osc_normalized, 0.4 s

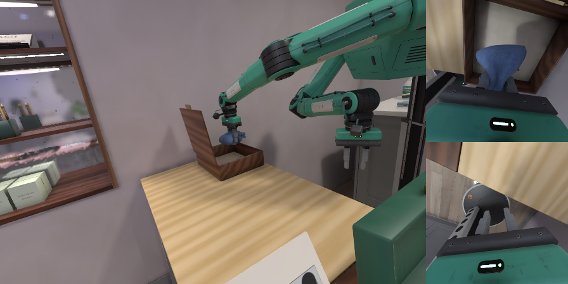R 244 215 114, 0 -1 -100, 96 -28 1, 32. L 670 -73 147, -1 0 -100, 64 -77 0, 29. Base. Camera 547 874 434, 23 -93 -29, -97 -19 -14

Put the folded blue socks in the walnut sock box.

[0.001, 0.000, 0.000, 0.000, 0.000, 0.000, 0.42, 0.005, -0.008, -0.069, 0.000, 0.000, 0.000, 0.48, 0.000, 0.000, 0.000]
